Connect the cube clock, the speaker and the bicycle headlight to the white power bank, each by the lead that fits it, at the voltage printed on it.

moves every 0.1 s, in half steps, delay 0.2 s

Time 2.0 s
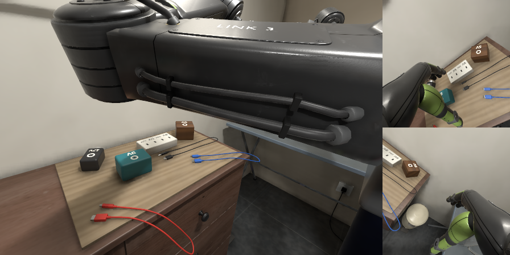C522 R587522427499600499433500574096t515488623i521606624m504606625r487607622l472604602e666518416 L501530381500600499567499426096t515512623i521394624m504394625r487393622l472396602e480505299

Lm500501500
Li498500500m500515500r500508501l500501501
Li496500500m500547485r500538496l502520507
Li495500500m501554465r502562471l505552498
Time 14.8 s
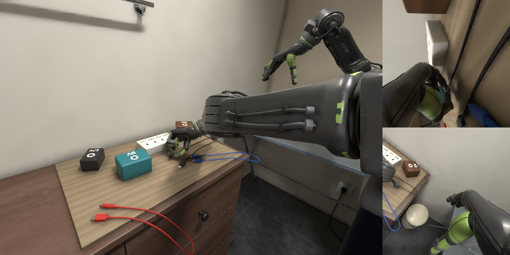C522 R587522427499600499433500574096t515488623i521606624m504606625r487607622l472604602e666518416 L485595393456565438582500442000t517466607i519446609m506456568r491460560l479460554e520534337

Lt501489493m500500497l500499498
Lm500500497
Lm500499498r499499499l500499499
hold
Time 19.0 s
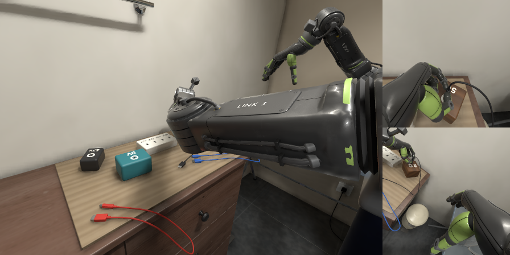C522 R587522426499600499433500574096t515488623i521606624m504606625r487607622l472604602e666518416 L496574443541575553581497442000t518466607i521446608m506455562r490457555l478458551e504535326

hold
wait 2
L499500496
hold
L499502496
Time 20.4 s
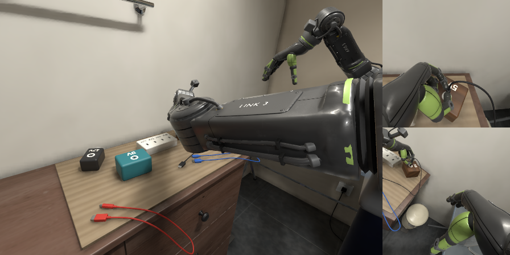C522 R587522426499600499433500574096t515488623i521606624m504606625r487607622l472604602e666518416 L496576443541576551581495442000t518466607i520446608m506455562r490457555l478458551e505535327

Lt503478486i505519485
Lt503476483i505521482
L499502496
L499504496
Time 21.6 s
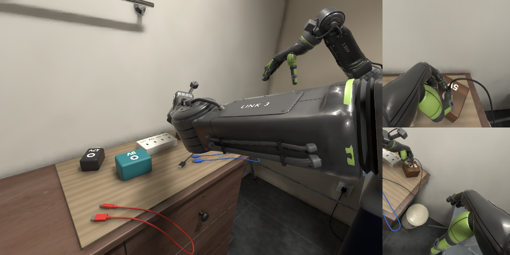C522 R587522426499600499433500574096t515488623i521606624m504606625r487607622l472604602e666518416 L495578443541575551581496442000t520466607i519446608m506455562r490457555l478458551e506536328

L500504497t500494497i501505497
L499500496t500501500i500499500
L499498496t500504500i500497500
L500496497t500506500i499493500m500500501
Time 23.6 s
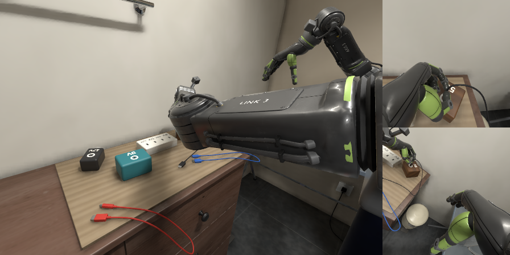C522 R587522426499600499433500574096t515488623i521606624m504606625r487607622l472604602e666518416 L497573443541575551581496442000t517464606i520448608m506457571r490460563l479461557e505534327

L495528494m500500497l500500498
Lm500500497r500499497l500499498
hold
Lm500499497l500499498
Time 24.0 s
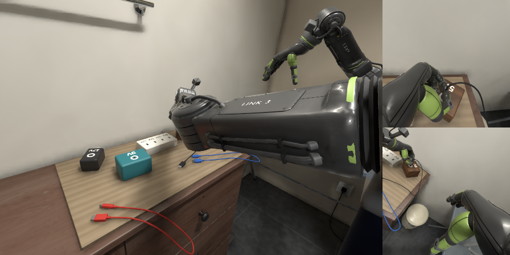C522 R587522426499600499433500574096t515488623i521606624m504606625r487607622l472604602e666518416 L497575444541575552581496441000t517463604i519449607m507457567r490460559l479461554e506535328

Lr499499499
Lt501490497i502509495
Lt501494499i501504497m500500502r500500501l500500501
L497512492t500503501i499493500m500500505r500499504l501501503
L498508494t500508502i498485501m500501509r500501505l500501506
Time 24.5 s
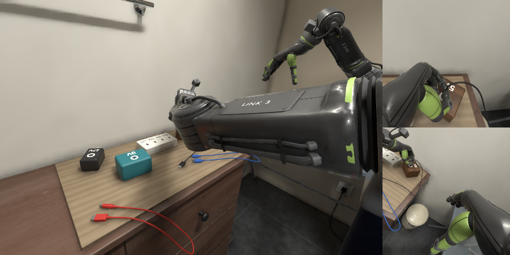C522 R587522426499600499433500574096t515488623i521606624m504606625r487607622l472604602e666518416 L497576444541575551581496441000t517463604i519449607m507456563r490459557l478459551e506535328

L499504496500500500500t500511503i498484501l500501505e504510499
L500496497i498487502m500500505r500502504
L503488498i500496501m500500503l500500502
L503488498t500501500i500501500r500500502
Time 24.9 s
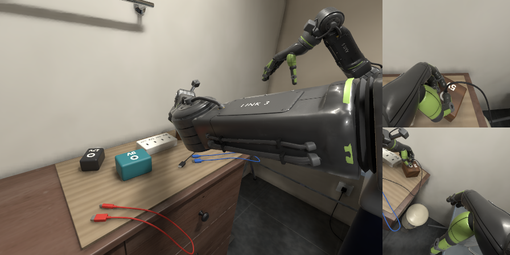C522 R587522427499600499433500574096t515488623i521606624m504606625r487607622l472604602e666518416 L497577443541576551581495442009t517470606i518436607m507457571r490460562l478461557e506536328

L501492494r500500502l501500502
L498490494r500499501
L493486491r500499501
L489474483
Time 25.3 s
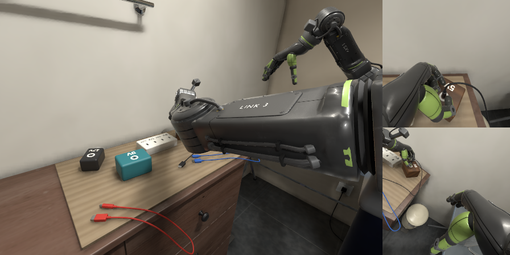C522 R587522426499600499433500574096t515488623i521606624m504606625r487607622l472604602e666518416 L497575443541575551581495441014t518474607i517432608m507457574r490460565l478461559e506536327

L486466475
L491466472495504504500
L497472470487508510500
L504484469481510515500
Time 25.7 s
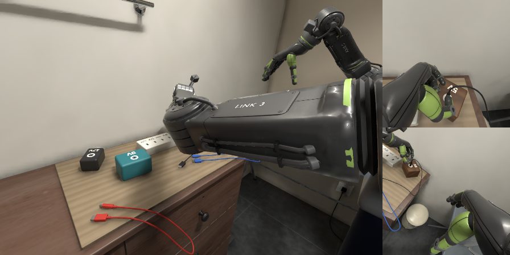C522 R587522426499600499433500574096t515488623i521606624m504606625r487607622l472604602e666518416 L495571441541575551581496442014t517474606i517433608m507457574r490460566l479461560e502535324

L510498467478512520500
L516506468476514521500
L514510466474516522500
L514512466476516524500
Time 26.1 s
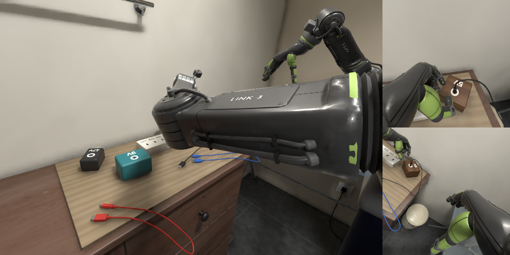C522 R587522426499600499433500574096t515488623i521606624m504606625r487607622l472604602e666518416 L495568434535585538577496436014t517474606i517433608m507457574r490460566l479461560e498530322

L514514466476514524500
L514516466477514526500
L514514466477516526500
L516514465478516524500
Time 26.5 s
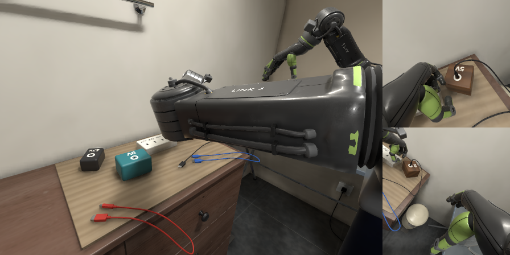C522 R587522426499600499433500574096t515488623i521606624m504606625r487607622l472604602e666518416 L498572426522596518570497429014t517474606i517433608m507457574r490460566l479461560e497527323

L516516465480514526500
L516516465479514529500
L516516465481516527500
L516516465481516527500e505502504
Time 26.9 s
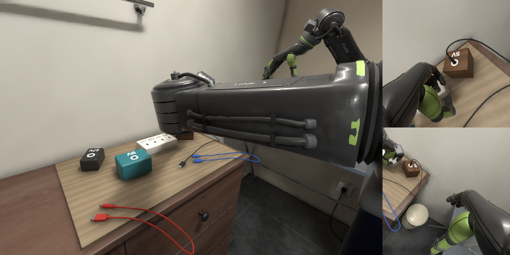C522 R587522426499600499433500574096t515488623i521606624m504606625r487607622l472604602e666518416 L500576418503600500562498421014t517474606i517433608m507457574r490460566l479461560e497525323

L516516465482514529500
L517518464482514529500
L517518464483516531500
L516518465485516529500
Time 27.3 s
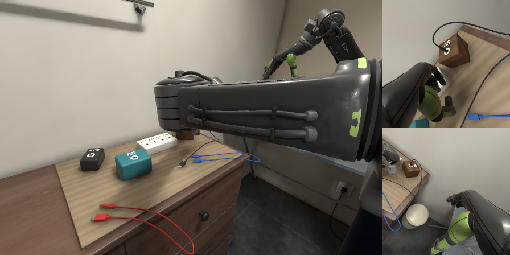C522 R587522426499600499433500574096t515488623i521606624m504606625r487607622l472604602e666518416 L503579411481597487553499415014t517474606i517433608m507457574r490460566l479461560e498524324

L516518465485514529500
L516518462486514531500
L516520462486514531500
L516520462488514530500
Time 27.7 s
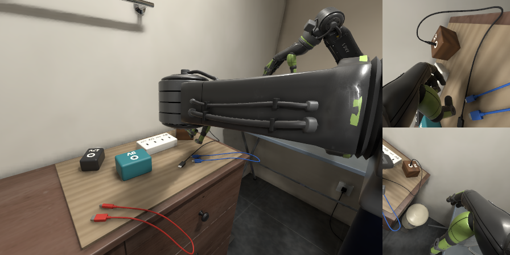C522 R587522426499600499433500574096t515488623i521606624m504606625r487607622l472604602e666518416 L506583403457588479543499410014t517474606i517433608m507457574r490460566l479461560e499524325

L516520462489516531500
L515518463490514530500
L513516467491512527500
L510512474493510521500
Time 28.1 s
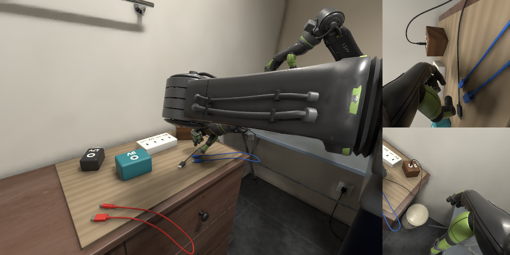C522 R587522426499600499433500574096t515488623i521606624m504606625r487607622l472604602e666518416 L508588395435573478532500405014t517474606i517433608m507457574r490460566l479461560e501525327

L507508482495506514500
L503504490498502507500
hold
hold
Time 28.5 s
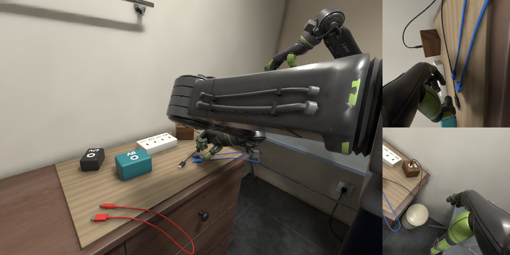C522 R587522426499600499433500574096t515488623i521606624m504606625r487607622l472604602e666518416 L510590390422560480525499403014t517474606i517433608m507457574r490460566l479461560e503526328

hold
L500508497500500500500
L500520497
L500524497
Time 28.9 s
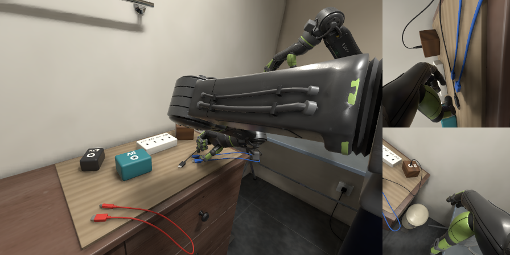C522 R587522426499600499433500574096t515488623i521606624m504606625r487607622l472604602e666518416 L510591389422559480524499403014t517474606i517433608m507457574r490460566l479461560e503526329

L501520494
L501514489
L504508482
L504504476
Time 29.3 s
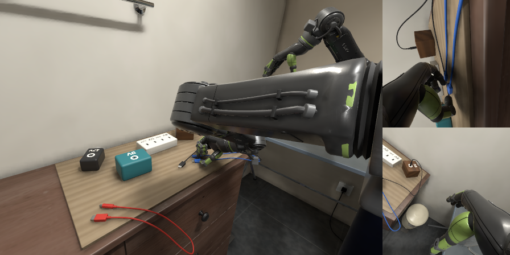C522 R587522426499600499433500574096t515488623i521606624m504606625r487607622l472604602e666518416 L510596389422559480524499403014t517474606i517433608m507457574r490460566l479461560e504529329

L504504479498500501500
L503504485
L503504490500500500500
L501502494
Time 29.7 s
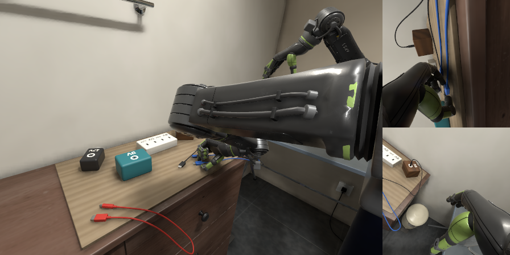C522 R587522426499600499433500574096t515488623i521606624m504606625r487607622l472604602e666518416 L511597385421558480524499403014t517474606i517433608m507457574r490460566l479461560e504530328

hold
Lt501495500i501505500
hold
hold
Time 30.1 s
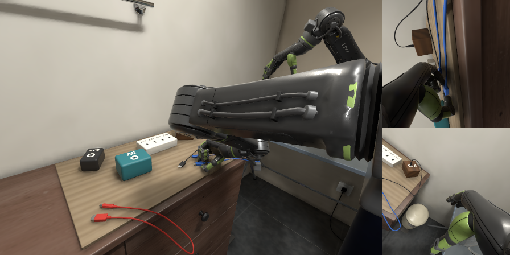C522 R587522426499600499433500574096t515488623i521606624m504606625r487607622l472604602e666518416 L511598384421558480524499403013t517473606i517433608m507457574r490460566l479461560e504530328

Li500505500
Li500505500
Lt500498500i500505500
Lt501498499i501504498l500500499
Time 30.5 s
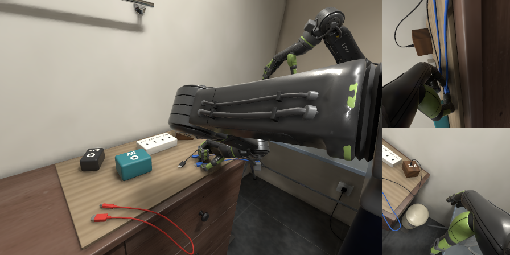C522 R587522426499600499433500574096t515488623i521606624m504606625r487607622l472604602e666518416 L511598384421558480524499403006t517469606i518438608m507457574r490460566l479461560e504530328

Lt502488494i503512493m500500497r500500498l500500498
Lt503480489i505519487r500500497l500500497
Lt503478487i504521486m500500497r500500497
Lt503476486i505523485m500500497r500500497l501499497
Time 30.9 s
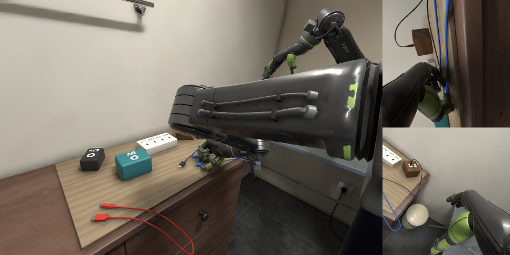C522 R587522426499600499433500574096t515488623i521606624m504606625r487607622l472604602e666518416 L511597384421558480524499403004t518468606i519440607m507457573r490460565l479461559e503530328

L500496497i505523485m500500497r500500497
L500490497i505523484m500500497r500500497l501499498
L499478498t503478486i505522485m500500497r500500497l500500498
L499470498t502482489i504518488m500500497l500500498
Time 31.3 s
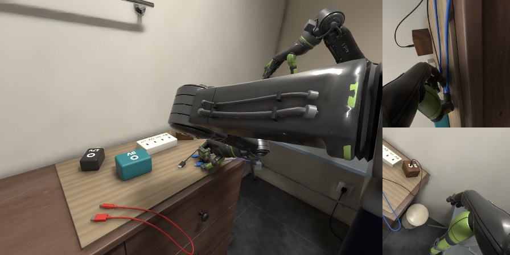C522 R587522426499600499433500574096t515488623i521606624m504606625r487607622l472604602e666518416 L512597384421558480524499403004t518467607i518440608m507457569r490460561l479460555e503530328

L500468497t501486492i502514492m500500497r500499497l500500498
L500472497t501489494i502511494m500500497l500499498
L500484497r500499498l500499498
Lm500499498r499499499
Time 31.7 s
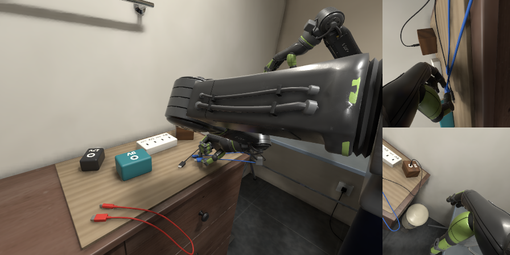C522 R587522426499600499433500574096t515488623i521606624m504606625r487607622l472604602e666518416 L511591384421558480524499403004t518468607i518440608m507457565r490459558l479460553e502526328

hold
L499498498
L499496498m500499500r500498499
L499488498
L497478500500500497500
L492472506504496489500
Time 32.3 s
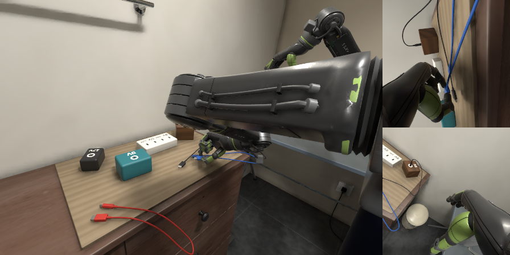C522 R587522426499600499433500574096t515488623i521606624m504606625r487607622l472604602e666518416 L511590384421558480524499403005t518468607i518440608m507455562r490458556l478459551e502525328

L485472514507494482500
L480478520507494477500
L474484525510492470500
L471488525510490467500
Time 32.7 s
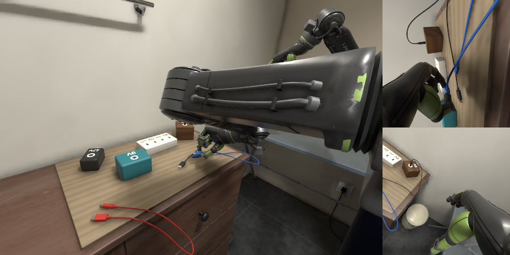C522 R587522426499600499433500574096t515488623i521606624m504606625r487607622l472604602e666518416 L510586386426564479526499404005t518468607i518440608m507455563r490457556l478459551e499522326

L471488525513490467500t501487493i503513493
L472488526514490469500t501489494i503511494
L472488526514490469500i502511493
L473488524516492468500
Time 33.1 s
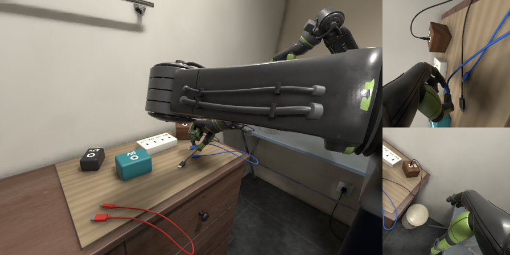C522 R587522426499600499433500574096t515488623i521606624m504606625r487607622l472604602e666518416 L505584393445581480533499406005t518467607i519440608m507455563r490457556l478459551e494520321

L473488524516492468500e484514477
L471490525516490468500t502488494i501513493
L471490525517490469500t501489494i501511493
L473490524518490471500
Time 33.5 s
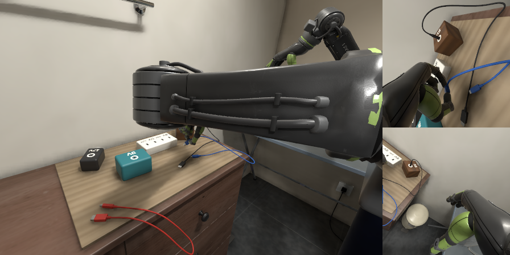C522 R587522426499600499433500574096t515488623i521606624m504606625r487607622l472604602e666518416 L500582399468594486540500408005t517467606i519440608m507455563r490457556l478459551e490521315

L472490522518490471500
L471490525518490471500
L473492524519490473500
L472492522521490471500
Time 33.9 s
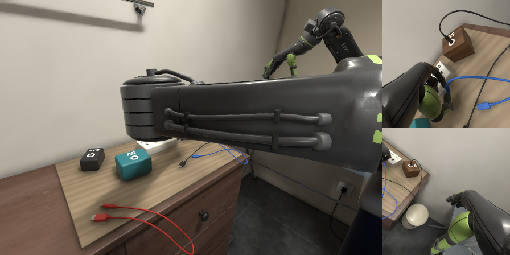C522 R587522426499600499433500574096t515488623i521606624m504606625r487607622l472604602e666518416 L494581406491600497547501412005t517467606i519440608m507455563r490457556l478459551e488524311

L472492522521490471500
L473492524520490474500
L473492524522490473500
L474494522522490473500
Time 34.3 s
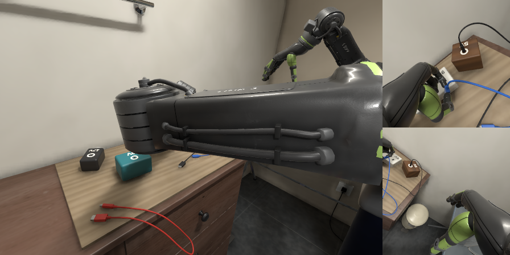C522 R587522426499600499433500574096t515488623i521606624m504606625r487607622l472604602e666518416 L489580412513598511554502416005t517467606i519440608m507455563r490457556l478459551e487527309

L473496521522490473500
L475500520522490476500
L476502518521490478500
L482508516517492482500
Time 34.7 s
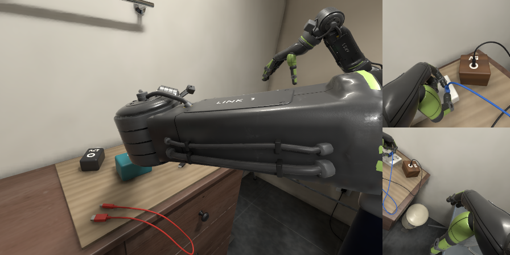C522 R587522426499600499433500574096t515488623i521606624m504606625r487607622l472604602e666518416 L484578418531591528561503421005t517467606i519440608m507455563r490457556l478459551e488531308

L487514510511494489500
L494514502506496495500t502488494i502513493
L499510498i502512493
L500506497t502489494
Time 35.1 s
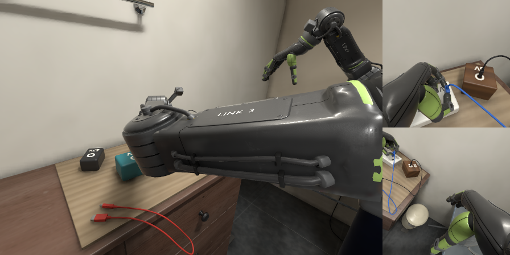C522 R587522426499600499433500574096t515488623i521606624m504606625r487607622l472604602e666518416 L480580423541582541566504425005t517467606i519440608m507455563r490457556l478459551e490536309

hold
hold
hold
L500498497502500499500
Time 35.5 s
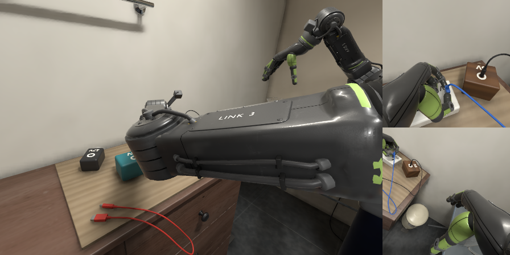C522 R587522426499600499433500574096t515488623i521606624m504606625r487607622l472604602e666518416 L480582423541581542567504426005t518467606i519440608m507455563r490457556l478459551e491537310

L502500496502498496500
L501504494
L499504496502498496500
L499504496502496496500
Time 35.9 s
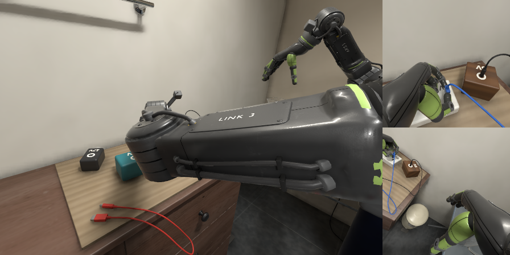C522 R587522426499600499433500574096t515488623i521606624m504606625r487607622l472604602e666518416 L480583423542580543568504426005t518467606i519440608m507455563r490457556l478459551e491538309

L502504496502496496500
L502504496
L500504497500498497500
L500506497
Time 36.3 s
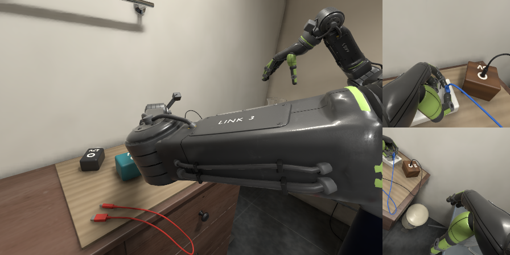C522 R587522426499600499433500574096t515488623i521606624m504606625r487607622l472604602e666518416 L480584423543579544569503428005t518467606i519440608m507455563r490457556l478459551e491539309

L500508497
L500510497
L502514496t502486493i502514492
L502518496t502484492i502516491
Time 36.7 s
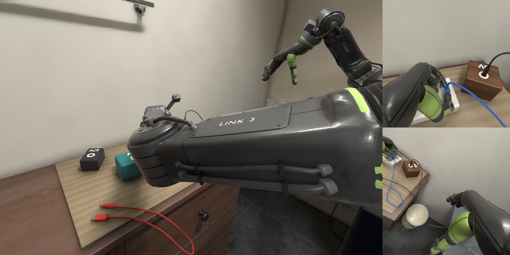C522 R587522426499600499433500574096t515488623i521606624m504606625r487607622l472604602e666518416 L480586423543578545570502429005t518467606i519440608m507455563r490457556l478459551e491540309

L502518499t502482490i502518489
L500518497t502479488i501520487
Lt502477486i503522485
Lt502476485i505523484
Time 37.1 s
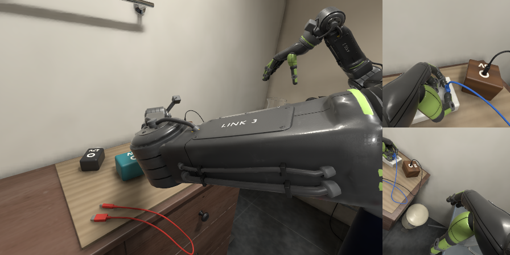C522 R587522426499600499433500574096t515488623i521606624m504606625r487607622l472604602e666518416 L480587423543578546570503428005t519467606i518440608m507455563r490457556l478459551e492540309

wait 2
L502518496
L502522496
L504526495
L504530495
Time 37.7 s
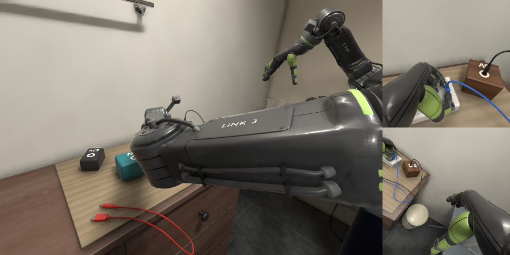C522 R587522426499600499433500574096t515488623i521606624m504606625r487607622l472604602e666518416 L480587423543578546570503428005t519467606i519440608m507455563r490457556l478459551e492540310

hold
hold
L502520496
hold
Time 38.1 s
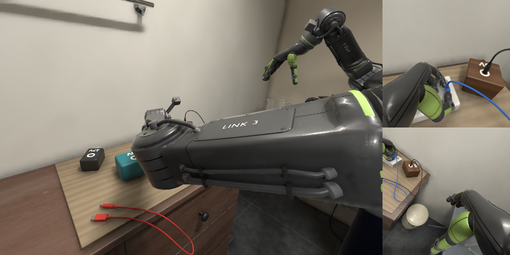C522 R587522426499600499433500574096t515488623i521606624m504606625r487607622l472604602e666518416 L480588423543578546570503428005t520467606i519440608m507455563r490457556l478459551e493541310

hold
L502518496t500487494i502513493
L502516496t500500499i500501500
L502510496499500498500t500502500i500498500
L502504496500500500500t499505500i499496500
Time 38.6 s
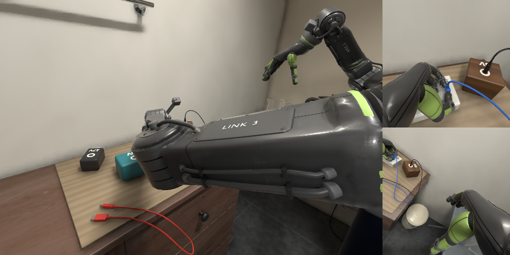C522 R587522426499600499433500574096t515488623i521606624m504606625r487607622l472604602e666518416 L480588423543578546570503429005t520467606i519440608m507455563r490457556l478459551e493541309

L500494497t499507501i499493500m500501503r500501502l500501501
L502486496t498506501m500501506r500504504l501503503
L501488494t498502501i499497500m500500506r500501505l500502505
L499492496t498499500m500500506r500501503
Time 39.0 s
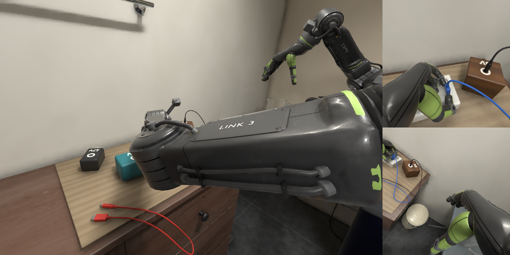C522 R587522427499600499433500574096t515488623i521606624m504606625r487607622l472604602e666518416 L480589423543578545570503428014t519473606i518434608m507456564r490458557l478459551e492541309

L499492496502502499500m500501505r500499504l500500502
L497486492m499501504l501500502
L489476486r500499503
L485464481r500500502l501500502
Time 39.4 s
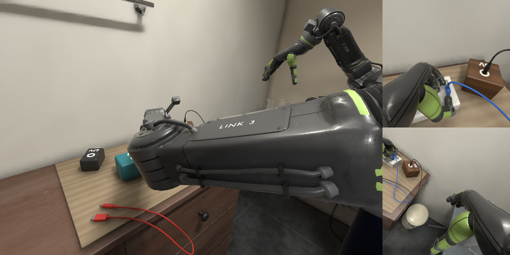C522 R587522426499600499433500574096t515488623i521606624m504606625r487607622l472604602e666518416 L480587422544577546569503428014t517474606i517432608m507456572r490459562l478461556e492541308

L487458477498498504500m500500501l500500502
L496454478493498508500r500501501
L506464478486496511500r500501501l500500501
L513478477481494518500
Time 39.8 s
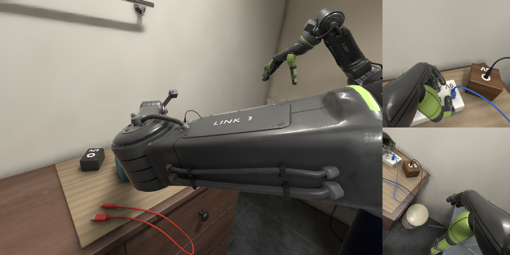C522 R587522426499600499433500574096t515488623i521606624m504606625r487607622l472604602e666518416 L477580419542579545570504429014t517473606i517432608m506457574r490459565l479461559e488538304

L518492474478494520500
L518502471474494522500r500500501
L519506473473492524500
L520508474473492524500
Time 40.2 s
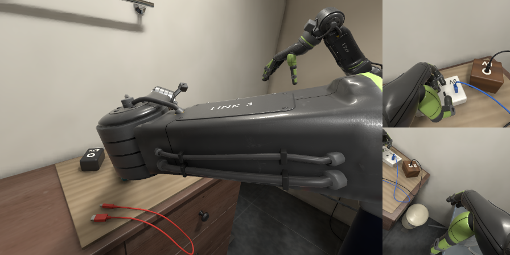C522 R587522426499600499433500574096t515488623i521606624m504606625r487607622l472604602e666518416 L479577413529590534573503431014t517473606i517432608m506457574r490460565l479461559e485532302

L519510473472492522500
L519510473472492522500
L520510474472492522500
L520512474470492520500
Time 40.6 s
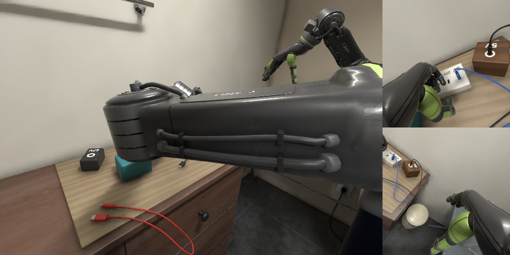C522 R587522426499600499433500574096t515488623i521606624m504606625r487607622l472604602e666518416 L483579407511598515577502436014t517473606i517432608m506457574r490460566l479461559e485528306

L519512473470492520500
L519512473470492520500
L518512474470492520500e529502541
L518514474469492519500
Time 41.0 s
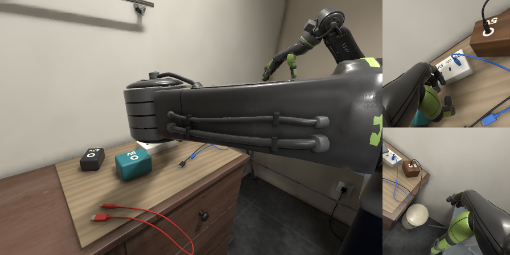C522 R587522426499600499433500574096t515488623i521606624m504606625r487607622l472604602e666518416 L486582401494600494580501440014t517473606i517432608m506457574r490460566l479461559e489525313

L519516473469492519500
L519512475471492518500
L518514474469490519500
L518514474469490519500
